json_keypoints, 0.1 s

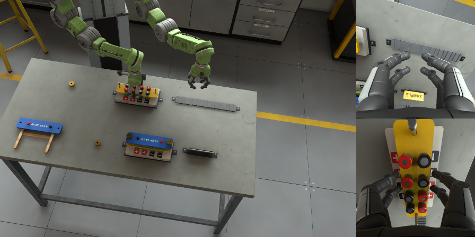R 432 65 58, 0 0 -100, -91 42 0, 67, tips 18 -42 146, 18 42 146, -18 42 146, -18 -42 146. L 541 364 154, 0 1 -100, 23 97 0, 22, tips 18 19 146, 18 -19 146, -18 -19 147, -18 19 146. Base. Camera 1531 -137 1548, -50 21 -84, 29 95 6
{"right": {"points": [431.3, 65.6, 177.8, 471.1, 46.9, 58.0, 392.0, 83.9, 57.7], "thumb": [18.4, -41.9, 146.4], "index": [18.4, 41.6, 146.3], "middle": [-18.4, 41.6, 146.5], "ring": [-18.4, -41.6, 146.5]}, "left": {"points": [541.1, 363.6, 274.4, 545.5, 384.9, 154.5, 535.7, 343.6, 154.3], "thumb": [18.4, 19.3, 146.2], "index": [18.4, -19.2, 146.2], "middle": [-18.4, -19.5, 146.7], "ring": [-18.4, 19.4, 146.3]}, "base": [0.0, 0.0, 0.000]}

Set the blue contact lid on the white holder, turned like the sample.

{"right": {"points": [431.6, 65.4, 182.7, 471.9, 46.5, 62.8, 391.8, 84.0, 62.5], "thumb": [18.4, -42.5, 146.4], "index": [18.4, 42.5, 146.3], "middle": [-18.4, 42.6, 146.5], "ring": [-18.4, -42.4, 146.5]}, "left": {"points": [541.2, 363.4, 274.4, 545.6, 384.9, 154.5, 535.8, 343.5, 154.3], "index": [18.4, -19.2, 146.1], "middle": [-18.4, -19.5, 146.6], "ring": [-18.4, 19.0, 146.2]}, "base": [0.0, 0.3, 0.000]}
